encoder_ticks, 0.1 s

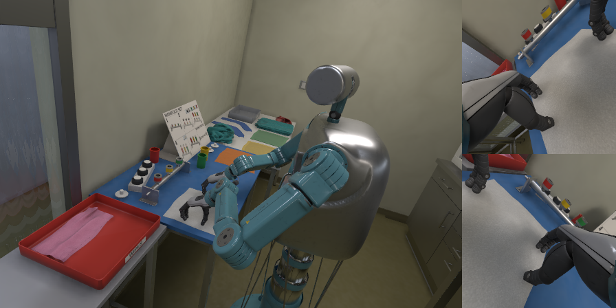R joints 32 28 -61 110 4 -81 64, 433 -99 15, 2 0 -100, 100 1 2, 58, tips 15 10 124, 21 83 125, 4 83 125. L joints 39 31 -70 111 7 -80 73, 432 99 15, 2 -1 -100, -100 -1 -2, 58, tips 14 -11 124, 21 -83 126, 5 -84 125. Torso joints 382. Base. Camera 138 918 724, 21 -88 -41, -94 -31 17
2411,2361,1350,3302,2090,1126,2773,58,15,10,124,21,83,125,4,83,125,2493,2396,1246,3306,2127,1133,2874,58,14,-11,124,21,-83,126,5,-84,125,382,0,0,2048

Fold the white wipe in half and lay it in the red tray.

2411,2362,1350,3301,2089,1127,2774,58,15,10,124,21,83,125,4,84,125,2492,2396,1245,3303,2124,1135,2874,58,15,-10,124,21,-84,125,5,-84,126,382,0,0,2048
